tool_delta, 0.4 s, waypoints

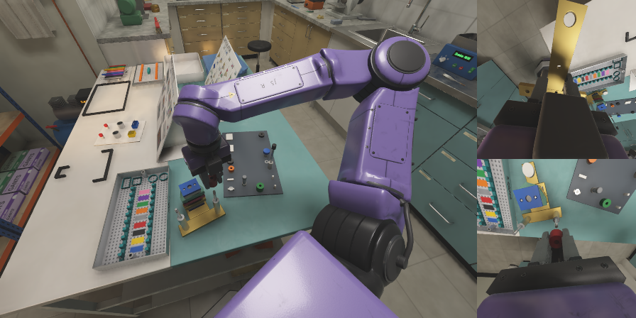R -69 403 282, 0 100 0, 86 0 50, 25. L -547 284 78, 0 100 0, 33 0 94, 34. Base. Head -40 49. Camera 600, 0 75 66, 100 0 0

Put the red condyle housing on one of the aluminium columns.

R500501537500500500494 L500500499500500500492 B500500500 E500500
